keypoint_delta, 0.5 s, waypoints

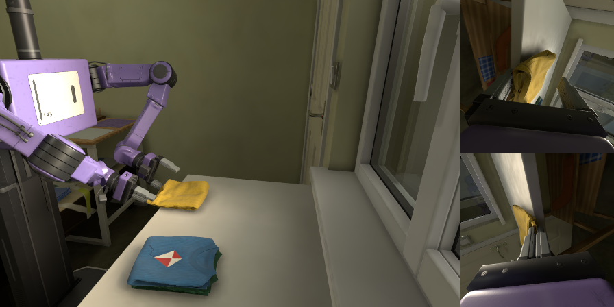R -274 481 881, 90 42 -9, -41 91 8, 5. L -223 452 982, 87 42 -26, 42 -91 -8, 90. Base. Camera 1258, 0 33 94, 100 -1 0

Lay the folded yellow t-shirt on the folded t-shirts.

R500500500498504500502496500 L492516501482540504519459497 B500500500
